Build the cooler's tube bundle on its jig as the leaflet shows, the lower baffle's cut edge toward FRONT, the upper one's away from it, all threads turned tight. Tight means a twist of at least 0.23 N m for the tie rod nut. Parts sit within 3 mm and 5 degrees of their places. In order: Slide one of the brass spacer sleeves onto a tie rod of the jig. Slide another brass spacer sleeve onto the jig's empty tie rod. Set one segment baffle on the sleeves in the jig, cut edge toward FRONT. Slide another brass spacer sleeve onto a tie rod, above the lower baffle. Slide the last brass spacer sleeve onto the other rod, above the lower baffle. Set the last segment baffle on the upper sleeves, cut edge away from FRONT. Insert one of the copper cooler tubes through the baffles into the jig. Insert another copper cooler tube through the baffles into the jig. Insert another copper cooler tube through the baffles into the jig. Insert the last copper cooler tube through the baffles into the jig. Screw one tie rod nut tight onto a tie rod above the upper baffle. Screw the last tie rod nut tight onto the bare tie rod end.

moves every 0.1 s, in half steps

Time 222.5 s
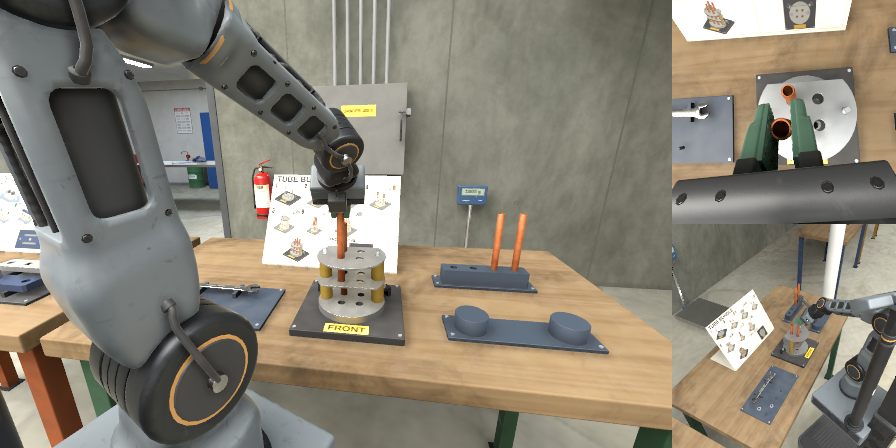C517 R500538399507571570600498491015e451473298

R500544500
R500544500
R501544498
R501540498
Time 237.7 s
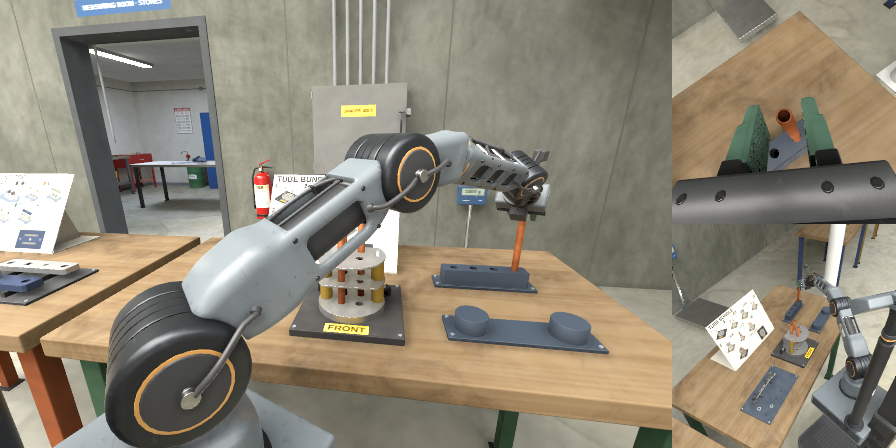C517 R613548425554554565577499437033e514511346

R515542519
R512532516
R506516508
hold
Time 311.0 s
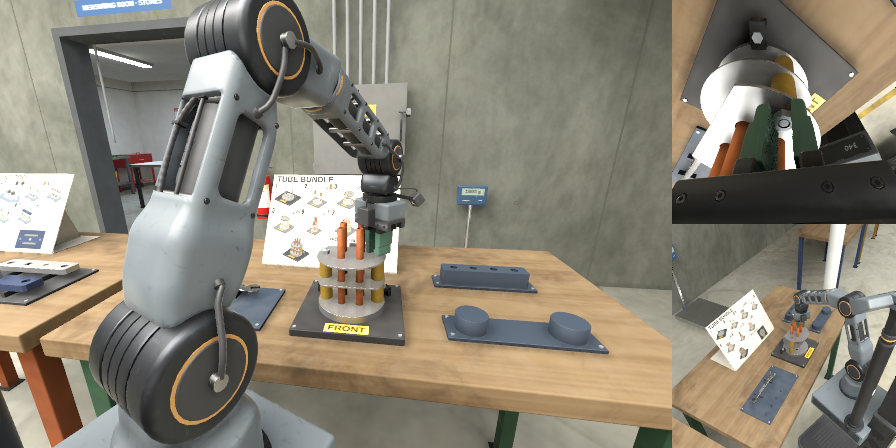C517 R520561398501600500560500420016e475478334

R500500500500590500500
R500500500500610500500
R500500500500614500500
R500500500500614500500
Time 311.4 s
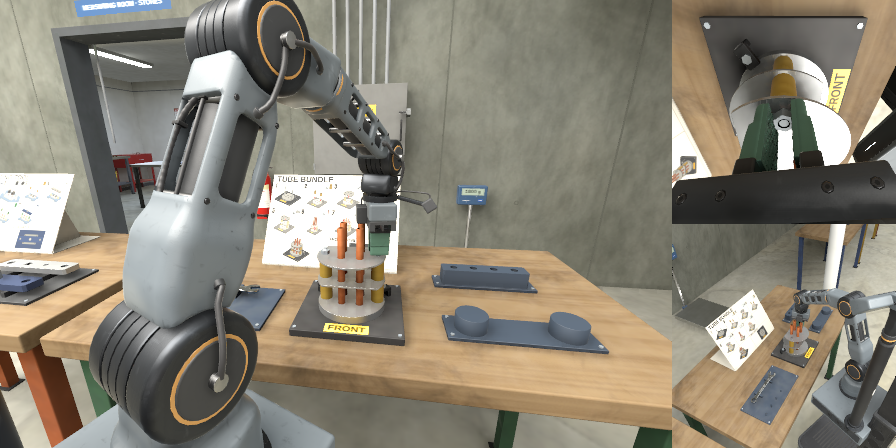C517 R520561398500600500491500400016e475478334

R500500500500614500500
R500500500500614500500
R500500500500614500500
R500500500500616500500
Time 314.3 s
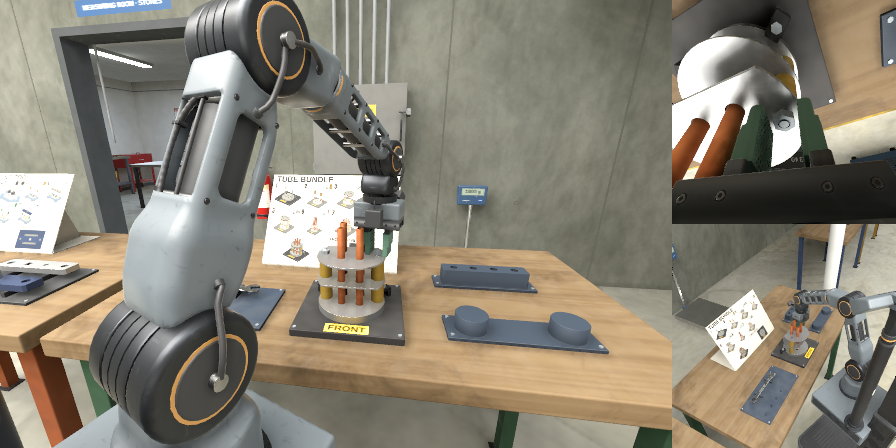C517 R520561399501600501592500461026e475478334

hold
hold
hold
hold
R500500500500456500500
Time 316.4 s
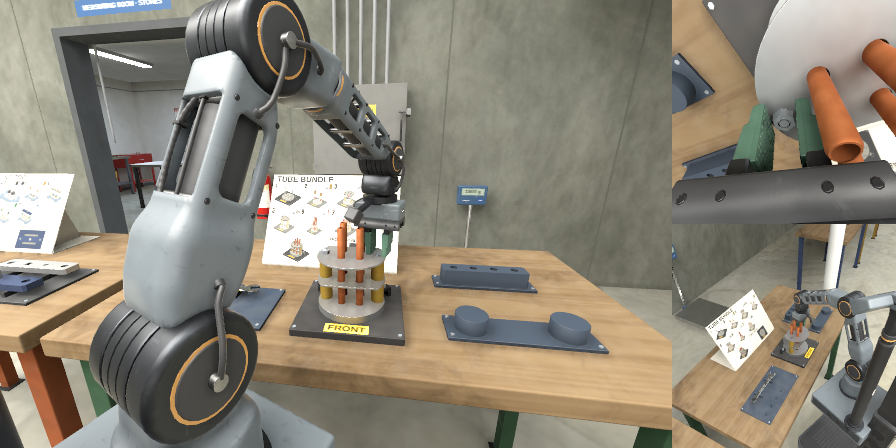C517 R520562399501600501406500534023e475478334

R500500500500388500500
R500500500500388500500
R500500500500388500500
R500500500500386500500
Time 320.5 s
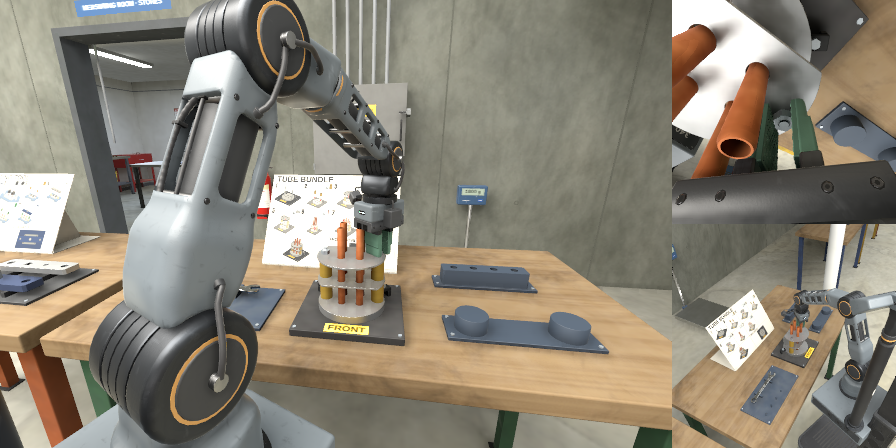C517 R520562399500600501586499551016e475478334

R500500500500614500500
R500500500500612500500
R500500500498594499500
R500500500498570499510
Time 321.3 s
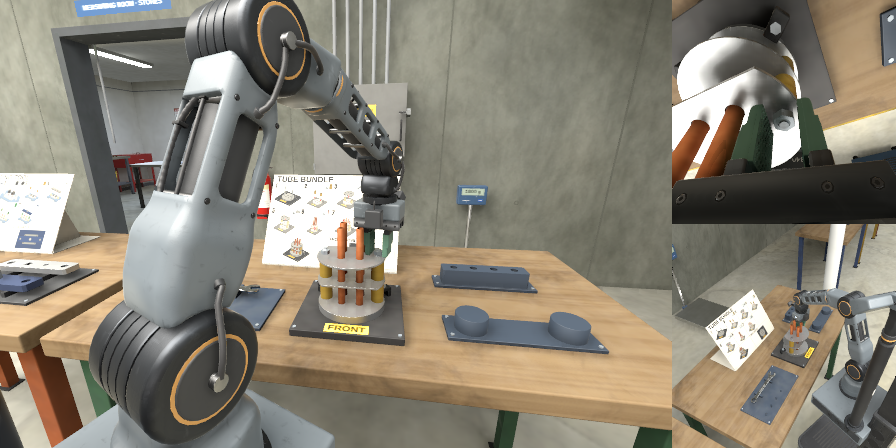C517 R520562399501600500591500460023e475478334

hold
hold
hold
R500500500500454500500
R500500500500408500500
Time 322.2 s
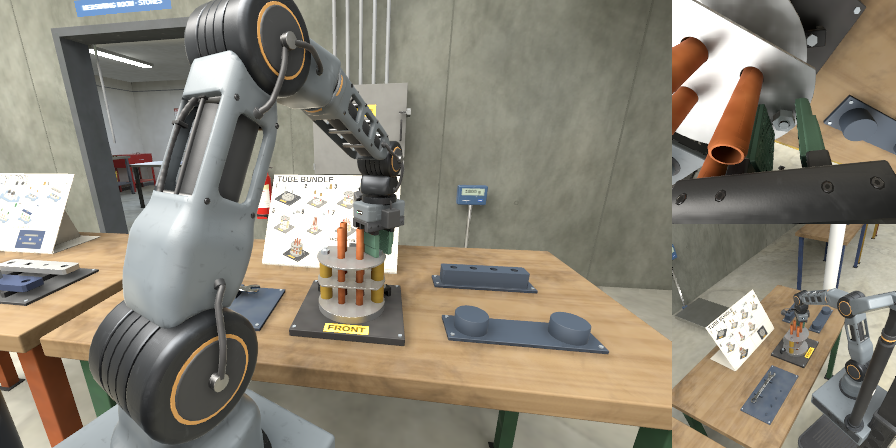C517 R520562399501600501581499559023e475478334

R500500500499386502500
R500500500499386502500
R502500501500388500500
R500500500500388500500
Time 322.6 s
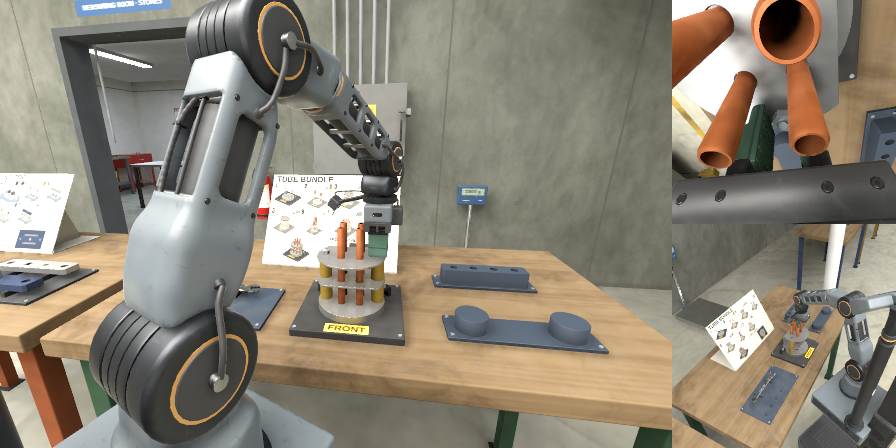C517 R520562399501600501512499599023e475478334

R500500500500386500500
R500500500500386500500
R500500500500388500500
R500500500500388500500
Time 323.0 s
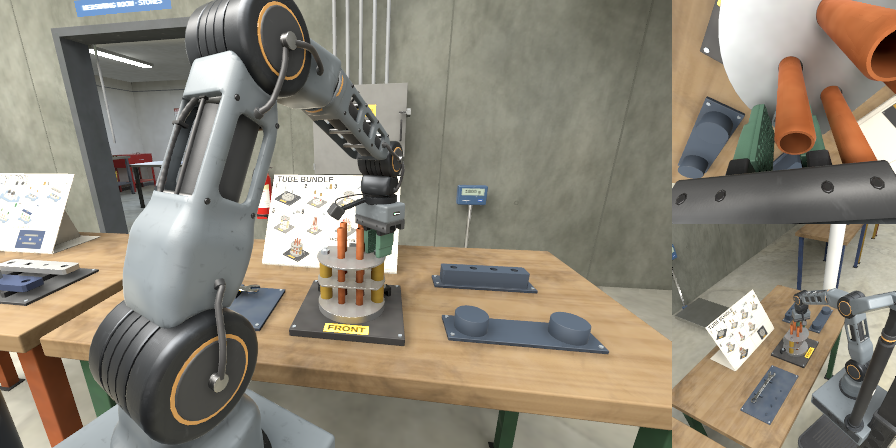C517 R520562399501600501434500576023e475478334

R500500500500388500500
R500500500500388500500
R500500500500388500500
R500500500500388500500
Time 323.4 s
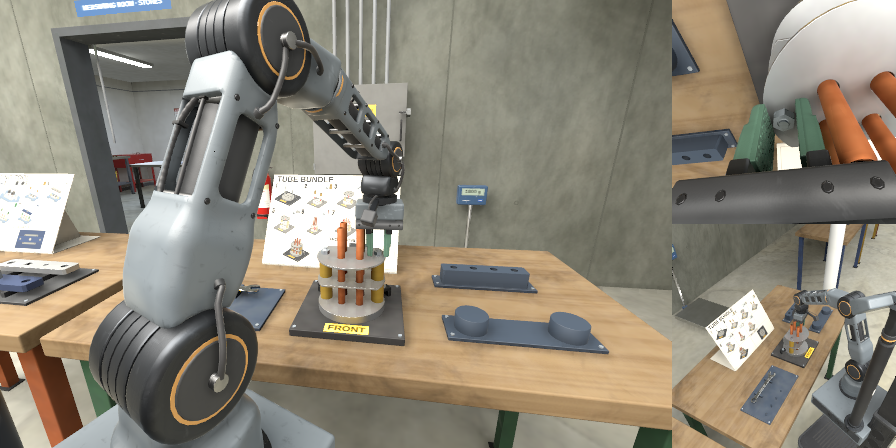C517 R520562399500600501400500503023e475478334

R500500500500386500500
R500500500500386500500
R500500500500386500500
R500500500500388500500
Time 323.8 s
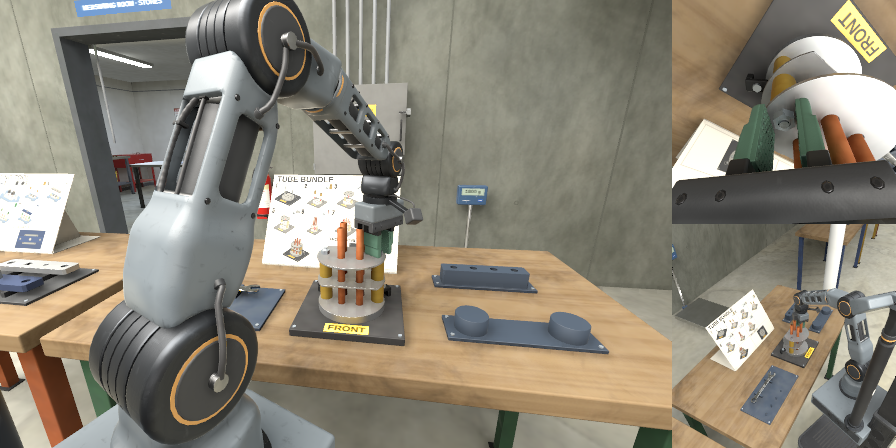C517 R520562399500600501430501428023e475478334

R500500500500388500500
R500500500500392500500
R500500500500408500500
R500500500500430500500
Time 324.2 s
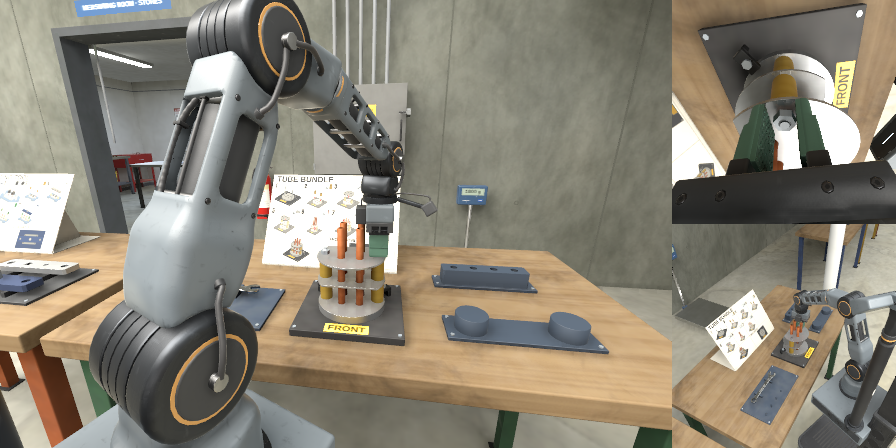C517 R520562399500600500495500400023e475478334

R500500500500452500500
R500500500500472500500
hold
hold
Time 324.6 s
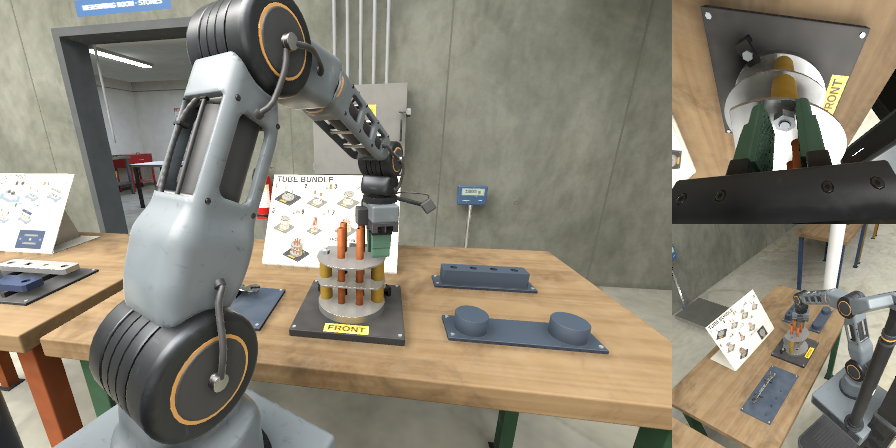C517 R520562399500600500513500401023e475478334

R501500498500500500500
R501500498500500500477
hold
hold
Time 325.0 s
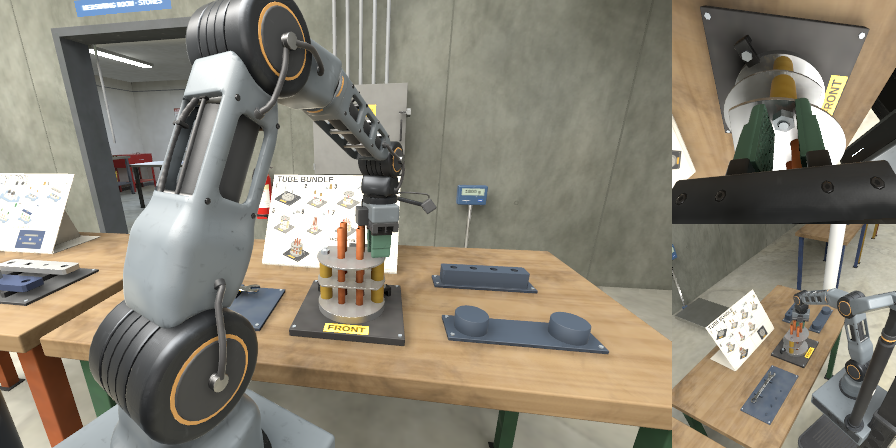C517 R520562398500600500513500401023e475478334

hold
hold
hold
R500500500500524500500
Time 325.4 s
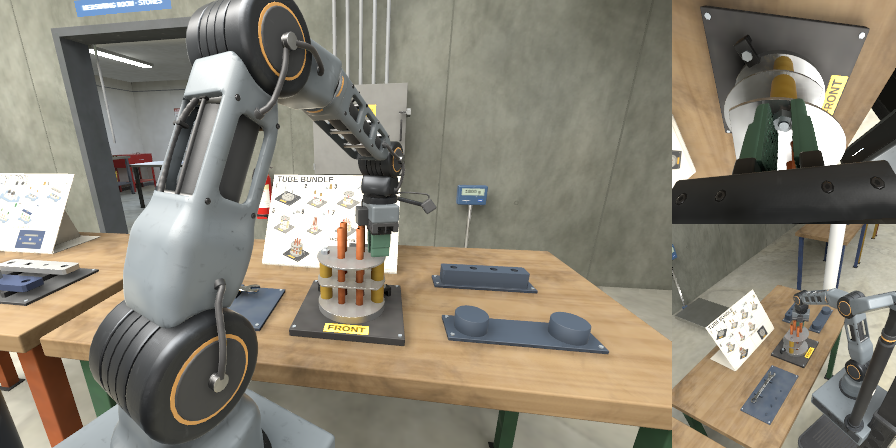C517 R520562398500600500511500401016e475478334

R500500500500568500500
R500500500500602500500
R500500500500612500500
R500500500500616500500
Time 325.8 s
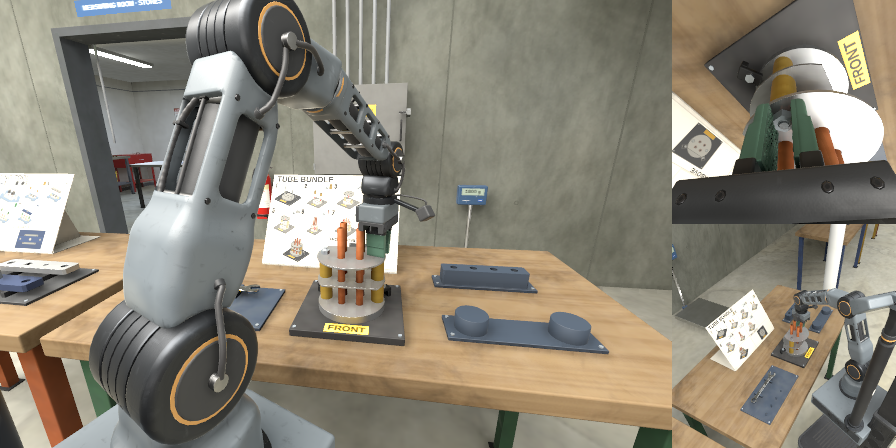C517 R520562398500600501443501418016e475478334

R500500500498614499500
R500500500498616499500
R500500500500614500500
R500500500500614500500
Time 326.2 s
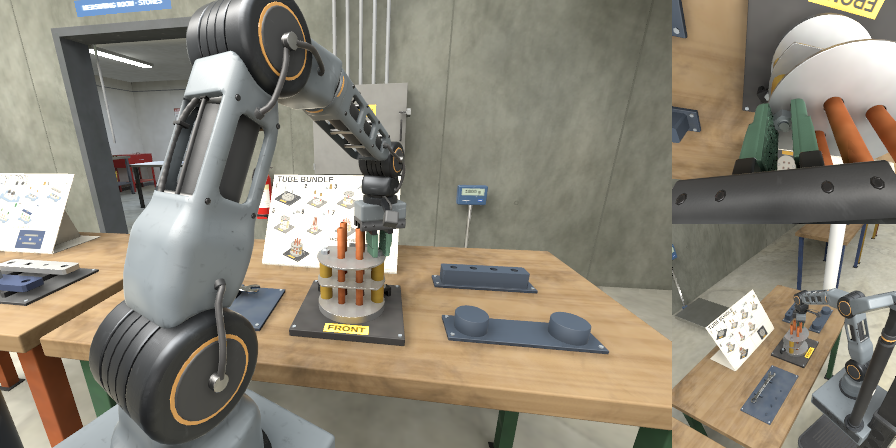C517 R520562398500600501401500488016e475478334

R500500500499616497500
R500500500499614497500
R500500500499616497500
R500500500499616497500
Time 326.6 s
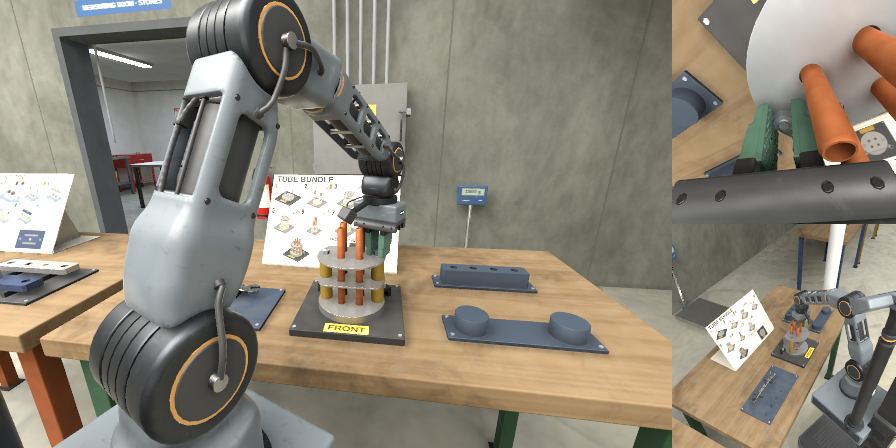C517 R520562398500600501424499565016e475478334

R500500500499616497500
R500500500498616499500
R502500501498616499500
R502500501498616499500
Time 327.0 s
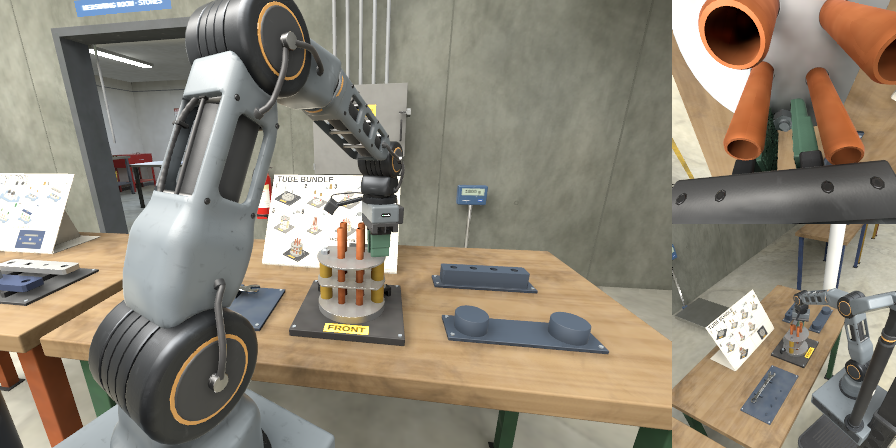C517 R520562398500600501497499600016e475478334

R502500501500616500500
R502500501500614500500
R500500500500614500500
R500500500501614498500
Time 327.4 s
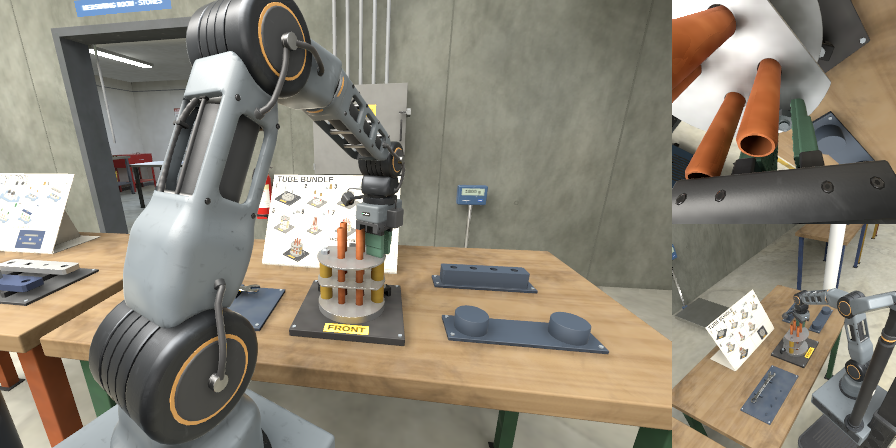C517 R520562399500600501573500569016e475478334

R500500500501616498500
R500500500500616500500
R500502500500616500500
R500502500499602497500
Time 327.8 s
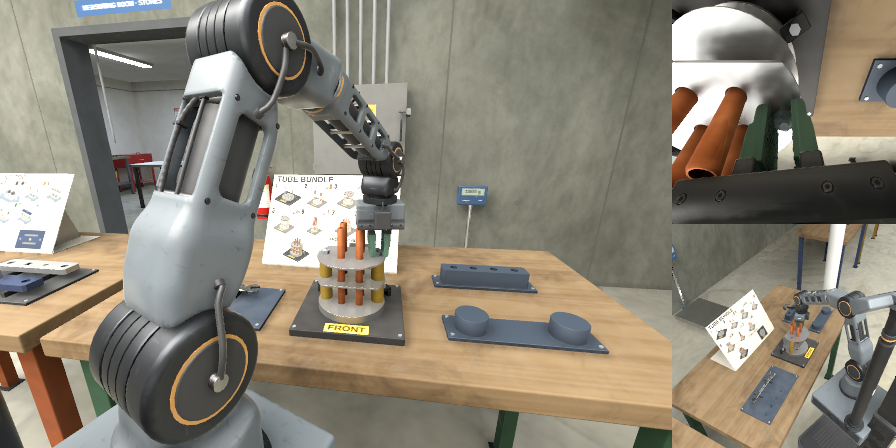C517 R520562399500600501600500492016e475478334

R500502500498582499500
R500502500500556500510
R500502500500524500507
hold
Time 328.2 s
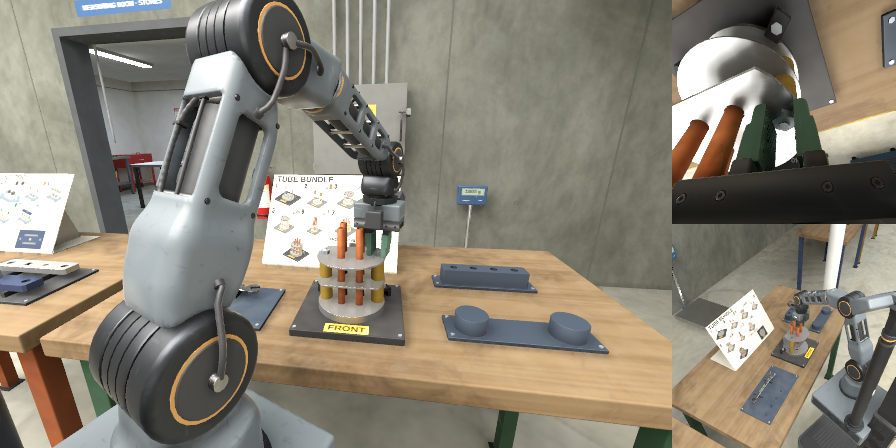C517 R520562399500600501592500461024e475478334

hold
hold
hold
hold
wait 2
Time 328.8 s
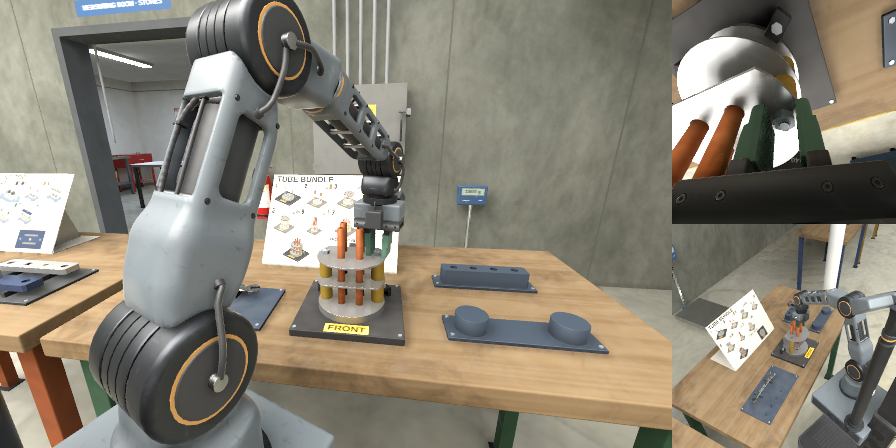C517 R520562399500600501592500461023e475478334

R500500500500454500500
R500500500500410500500
R500500500501390498500
R500502500501386498500
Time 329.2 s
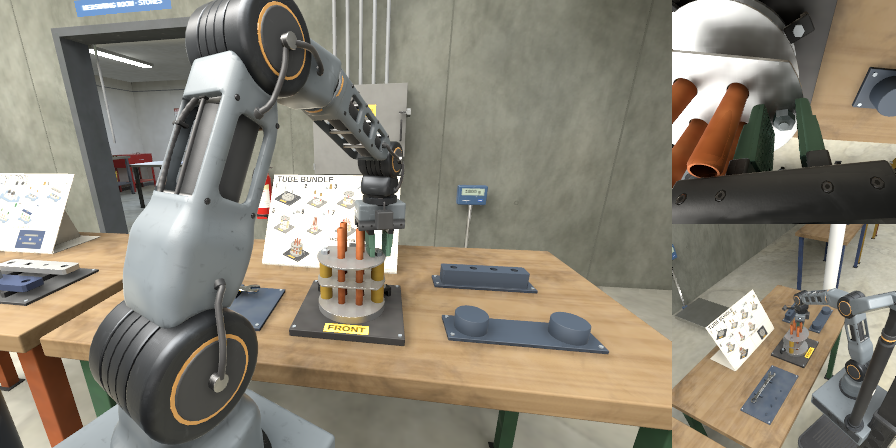C517 R520562399501600501598499522023e475478334

R500500500500386500500
R502502501500388500500
R503502499500388500500
R501500498500388500500
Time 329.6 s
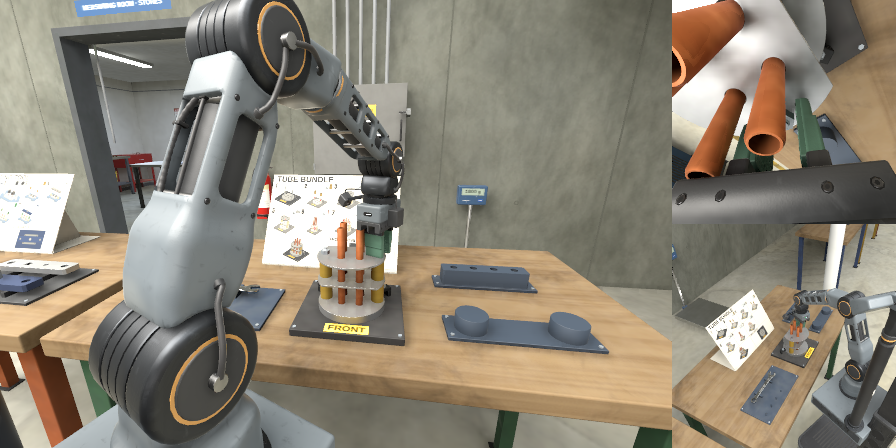C517 R520562398500600501550499587023e475478334

R500500500500388500500
R499500502500388500500
R500500500500388500500
R500500500500388500500
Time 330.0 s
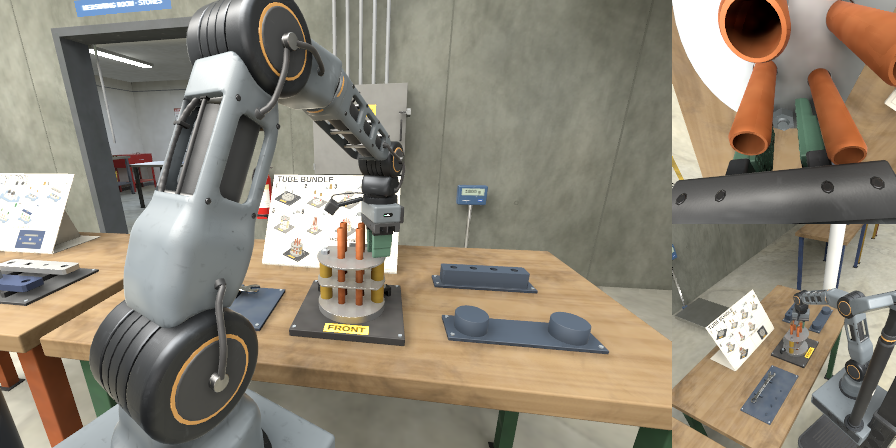C517 R520562399500600501471499596023e475478334

R498500499500388500500
R500500500500386500500
R502500501500388500500
R500500500500388500500
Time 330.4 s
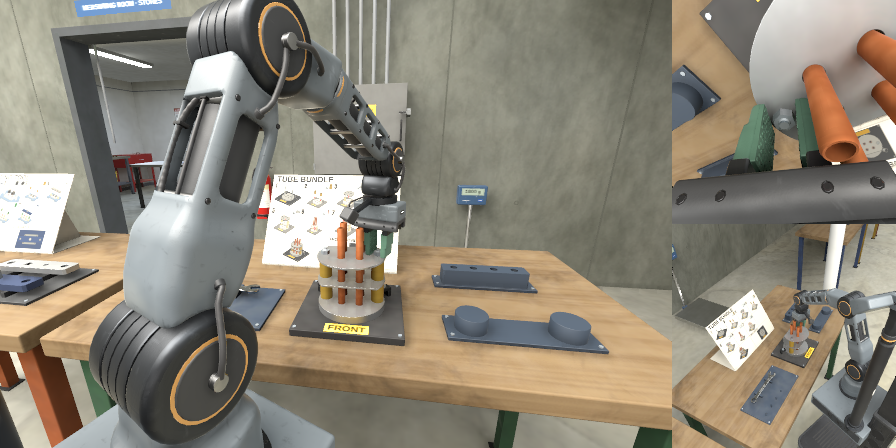C517 R520562399500600501410500543023e475478334

R500500500500386500500
R500500500500388500500
R500500500500388500500
R500500500500388500500
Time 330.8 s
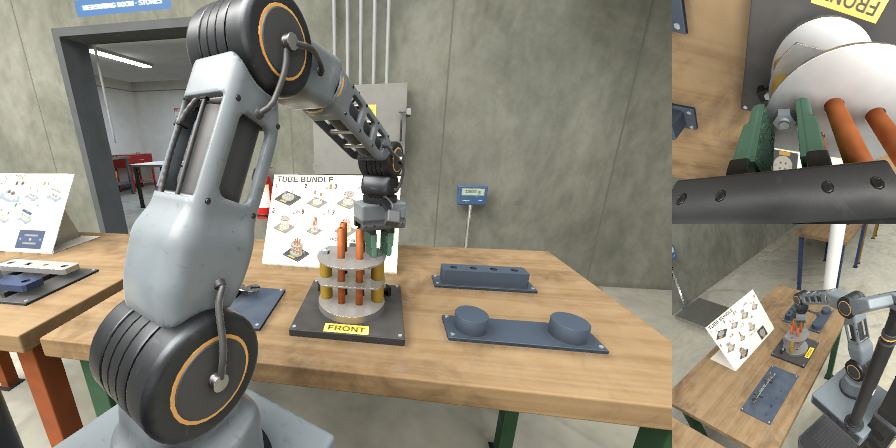C517 R520562399500600500407500463023e475478334

R500500500500388500500
R500498500500388500500
R500498500500388500500
R500500500500392500500
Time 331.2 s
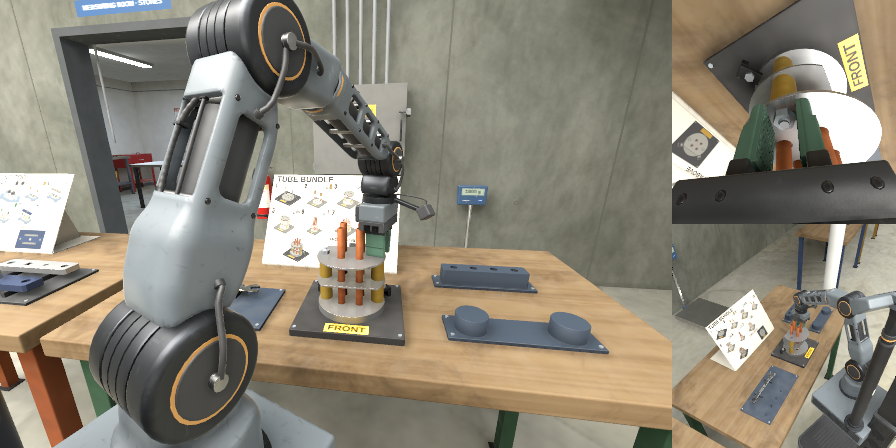C517 R520562399500600500464500407023e475478334

R500500500500408500500
R500500500500430500500
R500500500500454500500
R500500500500472500500
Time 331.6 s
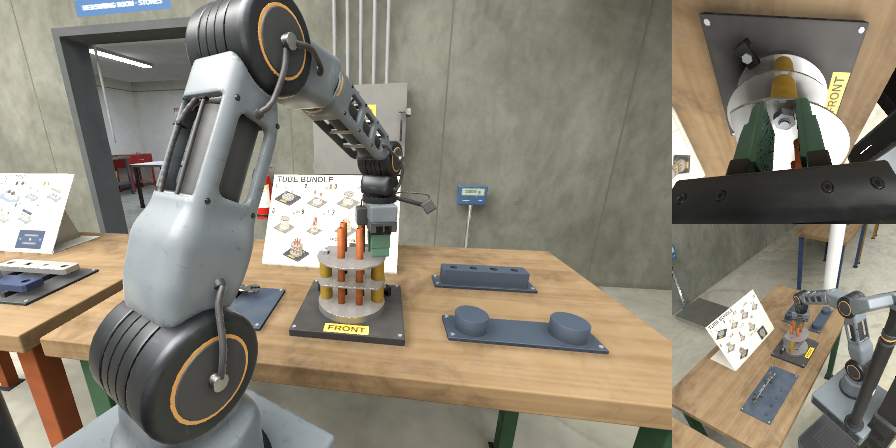C517 R520562399501600500509500400023e475478334

hold
hold
R500500500500500500500
R500500500500500500477
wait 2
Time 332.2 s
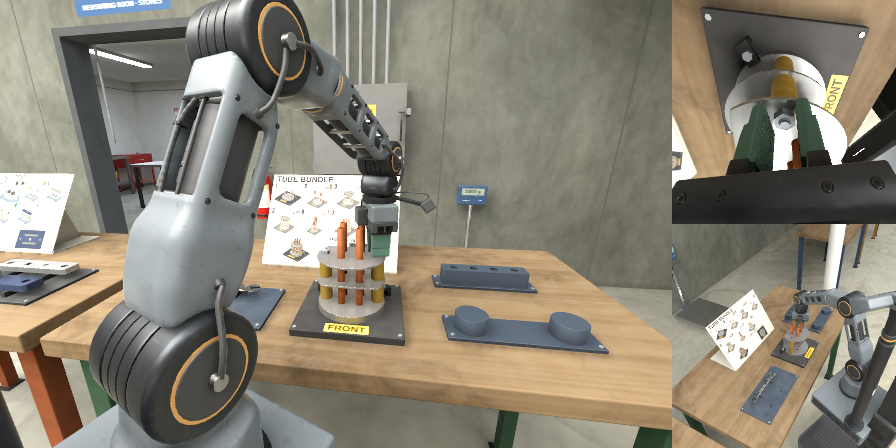C517 R520562399501600500512500401020e475478334

hold
hold
hold
R502500501500524500500
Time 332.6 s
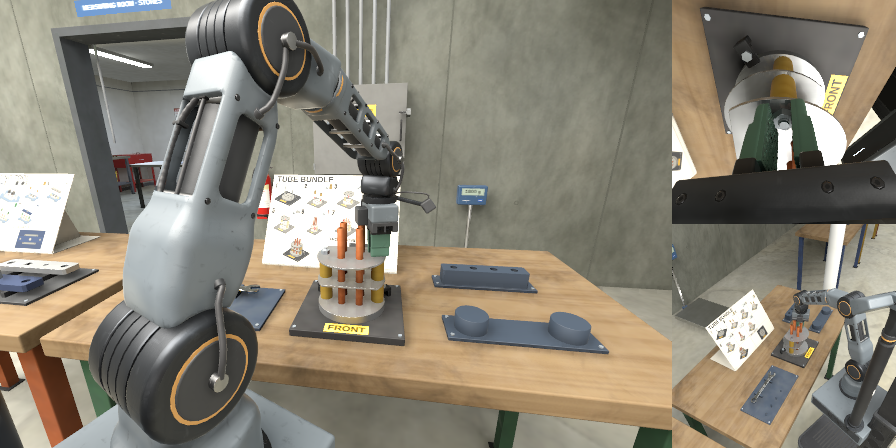C517 R520562398501600500511500401016e475478334

R502500501500570500500
R502500501500602500500
R500500500500612500500
R500500500500616500500
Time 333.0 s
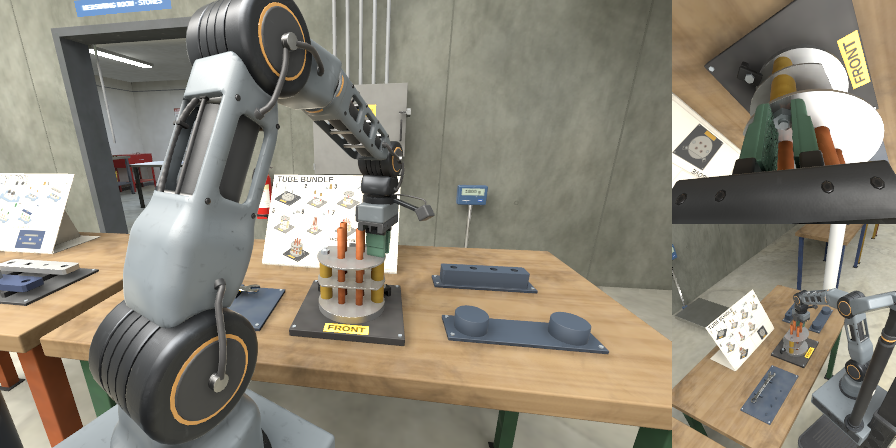C517 R520562398500600500442500419016e475478334

R500500500500614500500
R500500500500614500500
R500500500500614500500
R500500500501614498500
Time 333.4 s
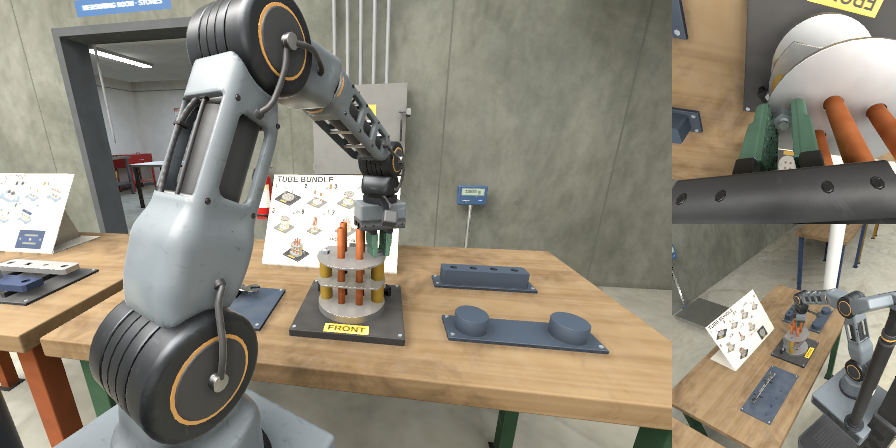C517 R520562399500600501401500489016e475478334

R500500500500614500500
R500500500500614500500
R500500500500616500500
R500500500500614500500
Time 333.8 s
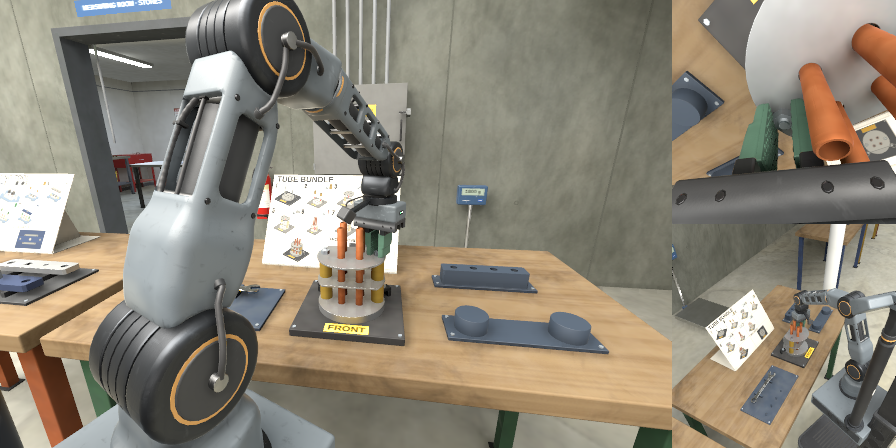C517 R520562399500600501425500566016e475478334

R500500500500614500500
R500500500500616500500
R500500500500616500500
R500500500500614500500
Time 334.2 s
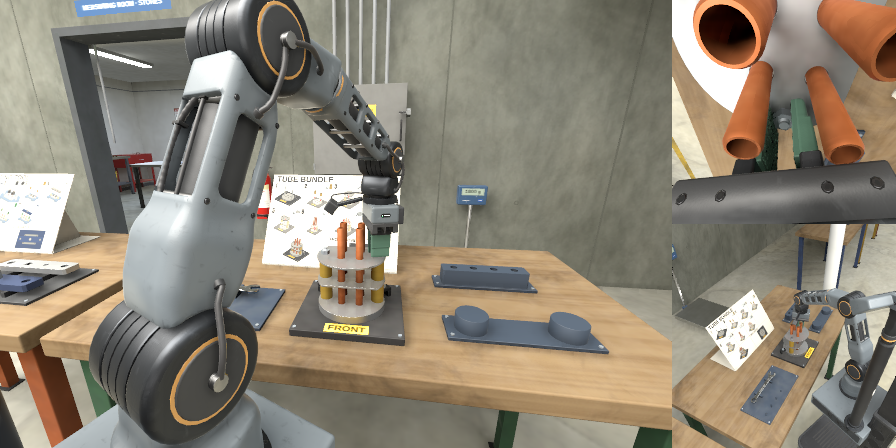C517 R520562398501600501499499600016e475478334

R500500500500614500500
R500500500500614500500
R500500500500616500500
R500502500498616499500
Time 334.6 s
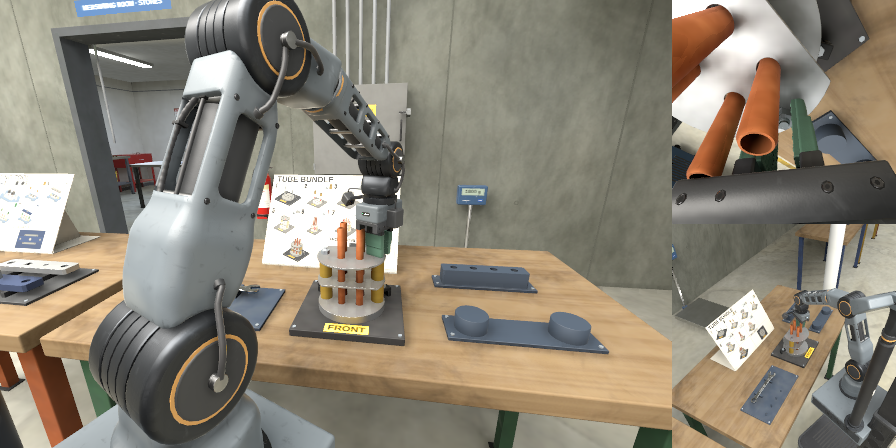C517 R520562398500600501573499568016e475478334

R500502500498614499500
R500502500500616500500
R499502502500616500500
R499502502500602500500
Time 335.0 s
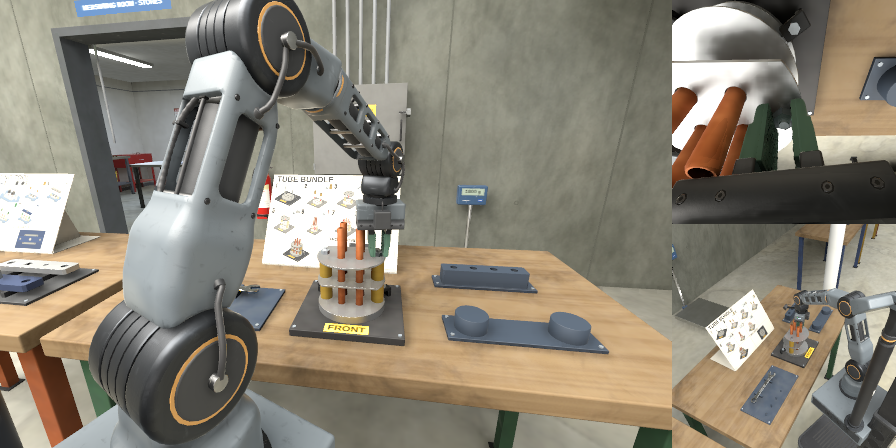C517 R520562398500600501600500491016e475478334

R499502502500582500500
R502502501500554500510
R502502501500526500507
hold
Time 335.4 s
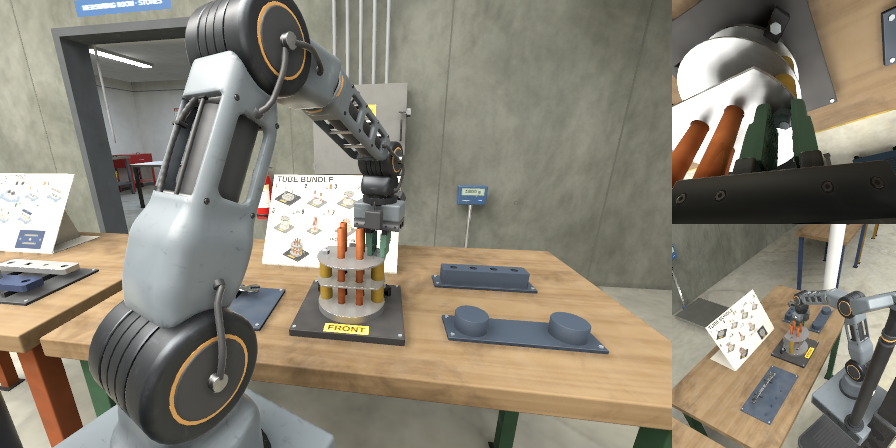C517 R520562398500600501591500459017e475478334

hold
hold
hold
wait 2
R500500500500452500500
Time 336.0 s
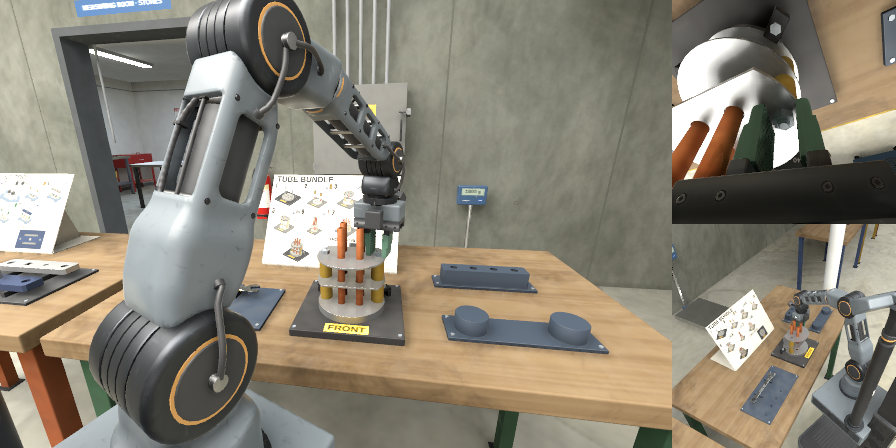C517 R520562398500600501591500459023e475478334

R500500500500408500500
R500500500501388498500
R500502500501386498500
R500500500500388500500
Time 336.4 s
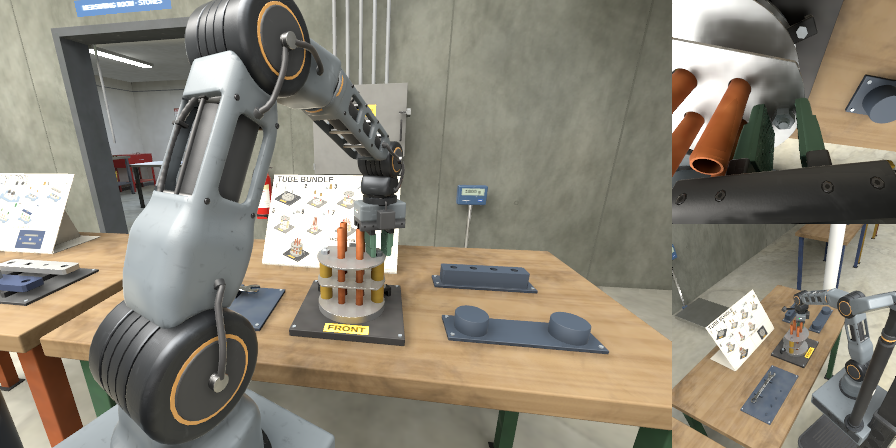C517 R520562399501600501595499531023e475478334

R500502500500388500500
R500502500500386500500
R500500500500386500500
R500500500500388500500
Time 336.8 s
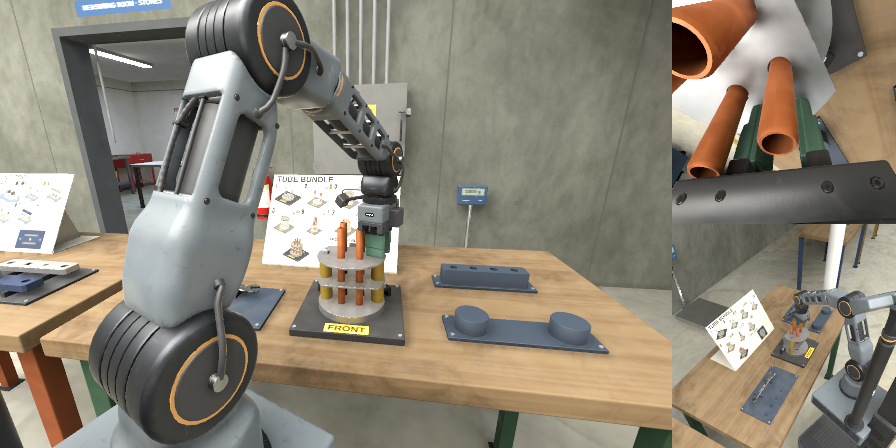C517 R520562399500600501542499591023e475478334

R500500500500388500500
R500500500500388500500
R500500500500388500500
R500500500500388500500
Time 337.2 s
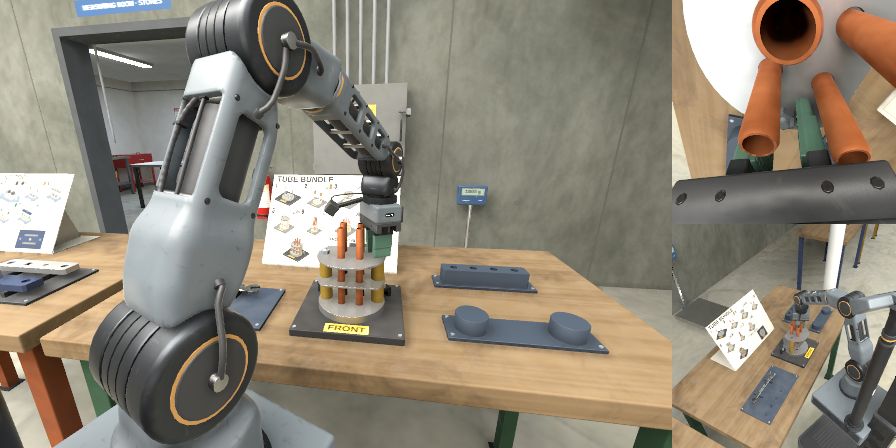C517 R520562399500600501462499593023e475478334

R500500500500386500500
R500500500500386500500
R500500500500388500500
R500500500500388500500
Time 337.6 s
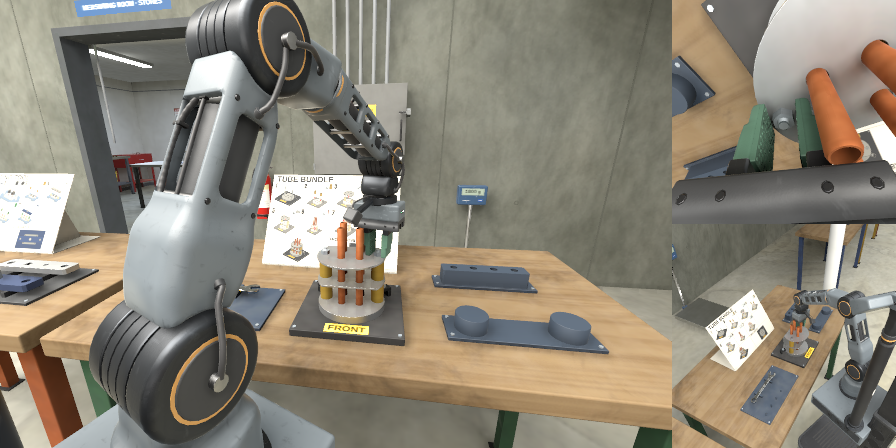C517 R520562398500600501406500535023e475478334

R500500500500386500500
R500500500500388500500
R500500500500388500500
R500500500500388500500
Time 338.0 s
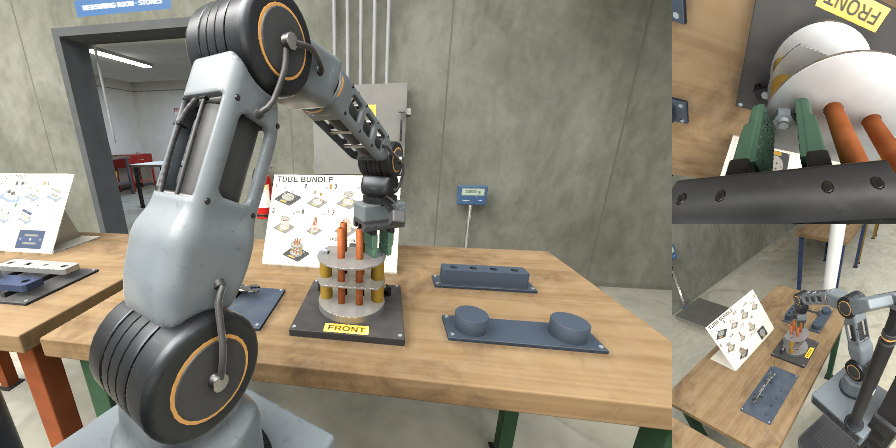C517 R520562398500600500411500455023e475478334

R502498501500388500500
R502498501500386500500
R500500500500390500500
R500500500500408500500
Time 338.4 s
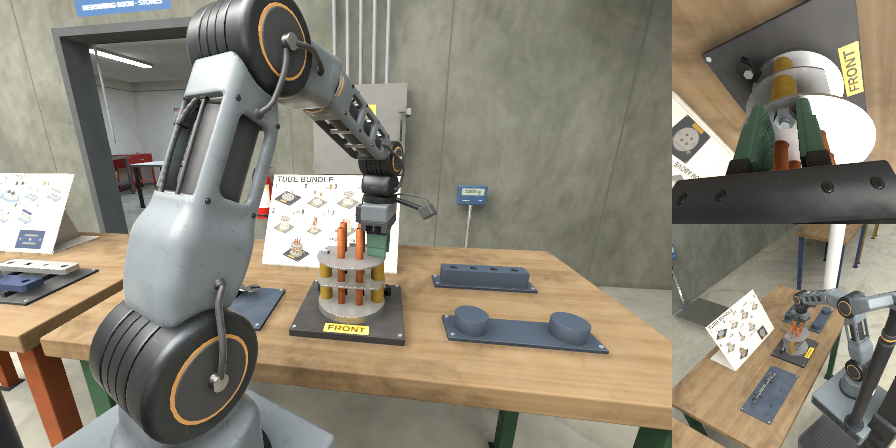C517 R520562399500600500472500404023e475478334

R500500500500430500500
R500500500500454500500
R500500500500474500500
R500500500500488500500
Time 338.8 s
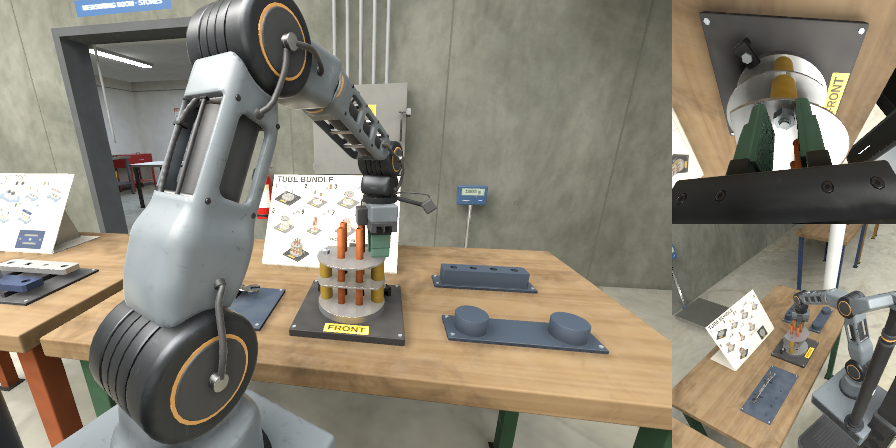C517 R520562399500600500509500400023e475478334

hold
hold
R500500500500500500477
hold
hold
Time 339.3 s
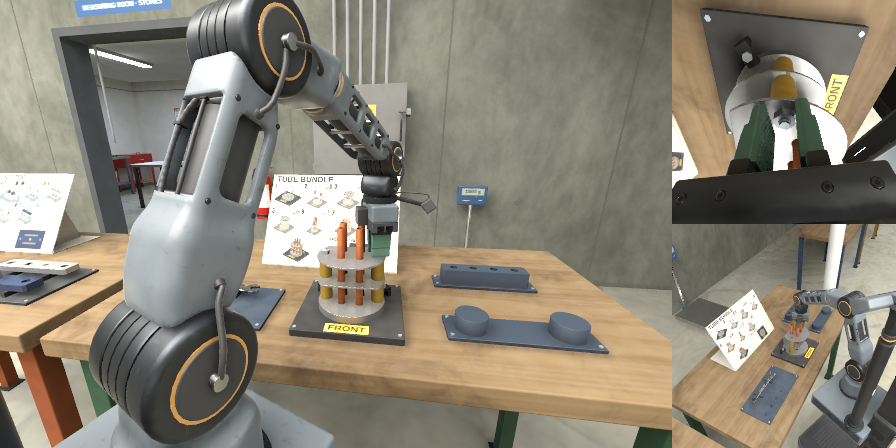C517 R520562399501600500511500401018e475478334

hold
hold
hold
R500500500500508500500
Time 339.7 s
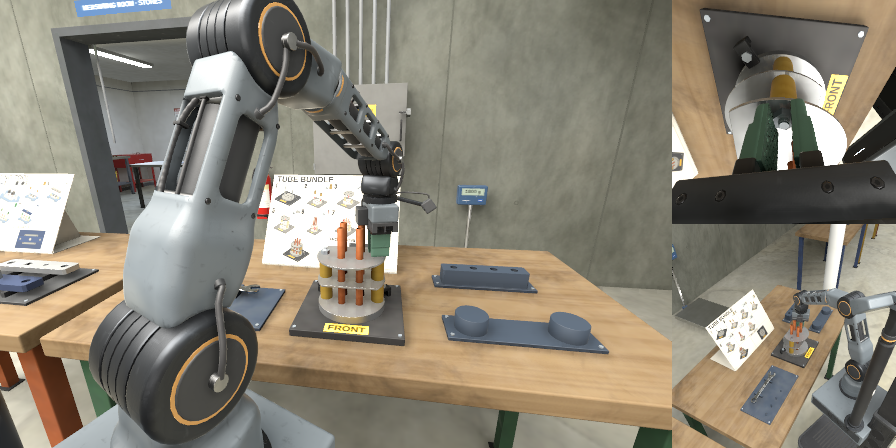C517 R520562398501600500511500401016e475478334

R500500500500546500500
R500500500500588500500
R500500500500608500500
R500500500500614500500
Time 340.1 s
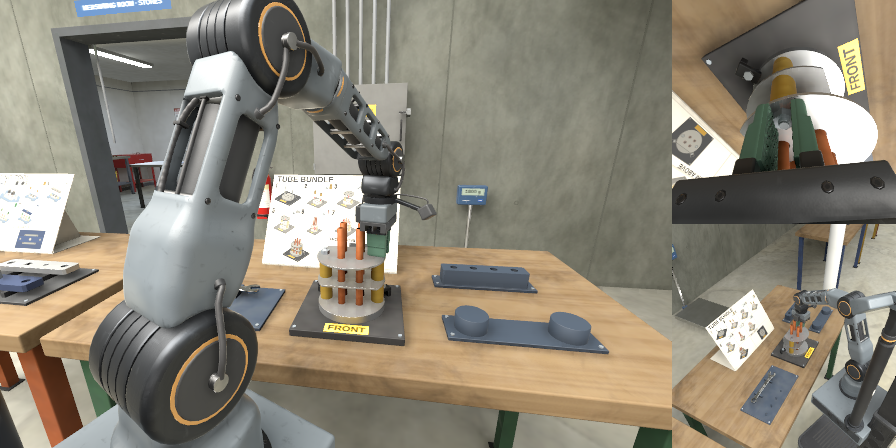C517 R520562398500600500450500413016e475478334

R500500500500614500500
R500500500500612500500
R499500502500614500500
R499500502500612500500
